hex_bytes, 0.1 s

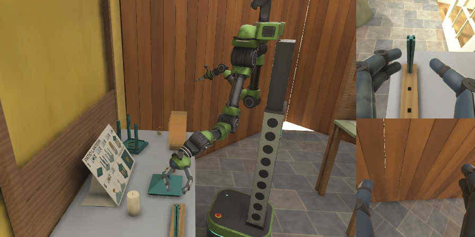R 221 477 2145, -37 37 85, 80 -33 50, 126, tips 0 -75 146, 12 74 147, -12 74 147. L 8 632 824, -11 55 -83, -99 0 14, 42, tips 0 30 145, 12 -29 147, -12 -29 147. Base. Camera 875, 1 37 93, 100 -2 0

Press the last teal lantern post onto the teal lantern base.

8008008008008008000008008008008008008008008008007F97F986C8377F07F4ABE800800800800800800800800800800800800
